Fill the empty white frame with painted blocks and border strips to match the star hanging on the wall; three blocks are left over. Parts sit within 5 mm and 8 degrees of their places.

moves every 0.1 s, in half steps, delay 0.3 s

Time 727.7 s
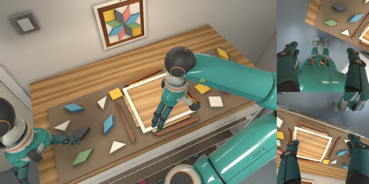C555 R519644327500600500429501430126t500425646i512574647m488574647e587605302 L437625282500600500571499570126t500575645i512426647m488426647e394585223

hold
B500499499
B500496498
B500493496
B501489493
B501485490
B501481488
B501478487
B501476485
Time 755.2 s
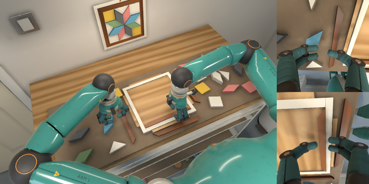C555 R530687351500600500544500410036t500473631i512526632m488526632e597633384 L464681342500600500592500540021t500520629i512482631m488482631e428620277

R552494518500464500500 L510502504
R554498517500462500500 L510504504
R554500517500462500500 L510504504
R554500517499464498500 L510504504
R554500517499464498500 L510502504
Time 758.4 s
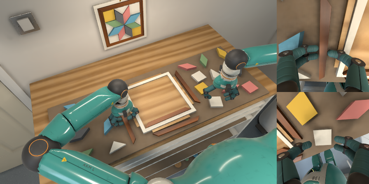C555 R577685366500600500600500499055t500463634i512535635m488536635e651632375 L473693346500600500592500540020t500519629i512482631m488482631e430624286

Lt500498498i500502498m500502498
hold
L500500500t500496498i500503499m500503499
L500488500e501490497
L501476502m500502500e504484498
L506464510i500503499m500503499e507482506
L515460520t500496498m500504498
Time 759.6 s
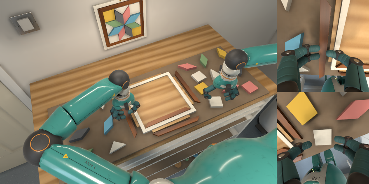C555 R577685366500600500600500499055t500463634i512535635m488536635e651632375 L478685352500600500592500540013t500516629i512486631m488486631e434620294

L519506527
L510502513t500492496i500507497m500507497
hold
Lt500491494m500508496
hold
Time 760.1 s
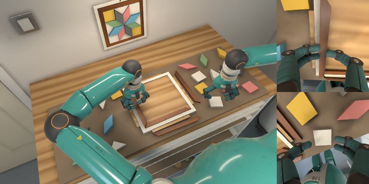C555 R577685366500600500600500499055t500463634i512535635m488536635e651632375 L486687363500600499592500540013t500516630i512486631m488486631e440622305

R500502500 L499500498502500499500
R500510500500498500500 L500502496503500497500t500491495m500507497
R498518501 L500502494502500495500t500492496
R498520501 L500504494i500506497m500506497
R498520501 L498504496
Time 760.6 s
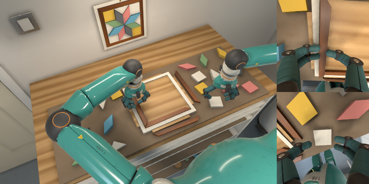C555 R577685366500600500600500499055t500463634i512535635m488536635e651632375 L487687363500600500592500540013t500516630i512486631m488486631e440622305

R500518500 L500508500
R500518500 L500512500
R500514500 L500514500
R500512500 L499512498t500493496
R500508500 L499510498502498499500e497496497
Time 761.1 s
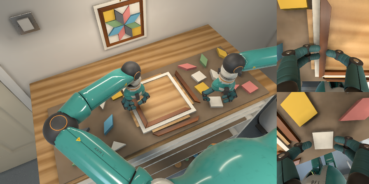C555 R576690366500600500600500500055t500463634i512535635m488536635e651635376 L487688362503600501592497539013t500516630i512486631m488486631e438623304

R500504500 L497506499i500505498
R500502500 L497506499500500500500
hold
hold
Rt500503498i500495496m500495496 Lt500494497i500503499m500504499
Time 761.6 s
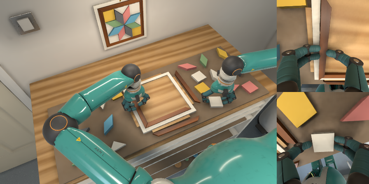C555 R576693366500600500600500500055t500463634i512535635m488536635e651636376 L486690362503600502592496540013t500516630i512486630m488486630e438623303

Rt500506496 Lt500498499i500501500m500501500
Rt500505496i500495496m500495496 Lt500501500i500499500m500499500
Rt500499501i500501500m500501500 Lt500502500i500498500m500498500
Rt500500502i500500501m500499501 Lt500503500i500497500m500497500
Rt500501502i500499501m500499501 Li500497500m500497500
Rt500503499i500497499m500497499 Lt500502500
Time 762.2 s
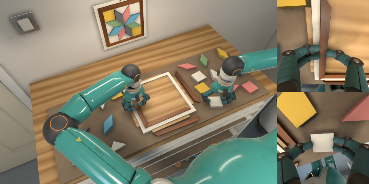C555 R576693366500600500600500500047t500467631i512531631m488531631e651636376 L486690362503600502592497540014t500517630i512486630m488486630e438623303

hold
L500498500
R500500500i500498499m500498499 L500492500t500499500
Rt500503498i500497499m500497499 L501482502t500503500i500496500m500496500
R500498500 L494474502500502500500t500505499i500493500m500493500
R500496500t500504498 L488470503500504500500
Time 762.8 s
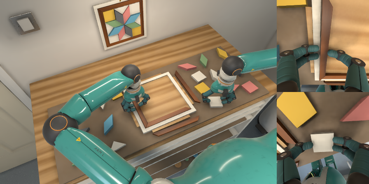C555 R576693366500600500600500500046t500467632i512531631m488531631e651636376 L486691362503600502592497540020t500520630i512483630m488483630e438623303

R500486500t500504498m500496499 L480474504498508501500
R497476499t500505497i500496498 L470480506498512501500t500501500
R488466496500498500500m500495498 L464488506500514500500
R474458493500496500500e467482514 L460496508500514500500
R452464489499492498500e441486526 L458500508501514502500
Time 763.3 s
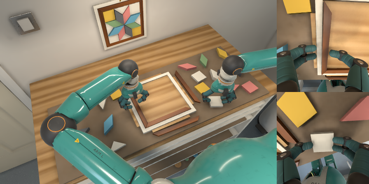C555 R576690366500600500600500500046t500467631i512531631m488531631e651635376 L483684363502600501593497536031t500525629i512477631m488476630e438621301

R432474487499488498500 L458500508501516502500
R415486483500486500500 L458500508498516501500
R408492481501486502500 L459498510500516500500
R406498480500486500500 L460502508501516502500
R405498478500486500500 L460502508501514502500
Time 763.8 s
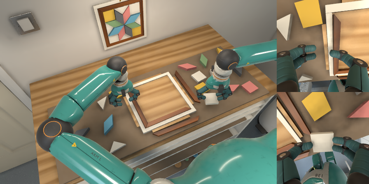C555 R566682364501600500600499506046t500467630i512530630m488530631e639633381 L473683365502600501597498523032t500525629i512476631m488476630e436622298

R407500478501484502500 L458502508500514500500
R407500479501484502500 L458502508500516500500e498498494
R408500481500486500500 L460502508499516503500
R406502480500486500500 L460502508501516502500
R406510480501484502500 L460504508500514500500
